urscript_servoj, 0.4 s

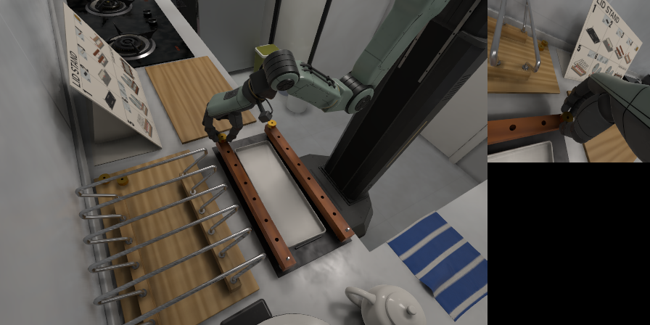R joints -3 11 111 -23 -93 33, 614 -40 71, 0 0 -100, 79 -62 0, 18, tips 18 37 148, 31 73 150, 8 76 150, -14 52 68. Torso joints 625. Base. Camera 834 435 620, -33 -52 -79, -89 44 9
servoj([-0.0497, 0.1986, 1.9436, -0.4093, -1.6166, 0.5832])
rq_move(214)
set_thumb([0.018, 0.037, 0.148])
set_index([0.031, 0.073, 0.150])
set_middle([0.008, 0.076, 0.150])
set_ring([-0.014, 0.052, 0.068])
set_torso([0.625])
set_base([0.000, 0.000, 0.0000])

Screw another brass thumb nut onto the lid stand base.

servoj([-0.0908, 0.2307, 1.8994, -0.5144, -1.6968, 0.7695])
rq_move(248)
set_thumb([0.022, 0.059, 0.141])
set_index([0.029, 0.063, 0.147])
set_middle([0.007, 0.062, 0.145])
set_base([0.000, 0.000, 0.0002])
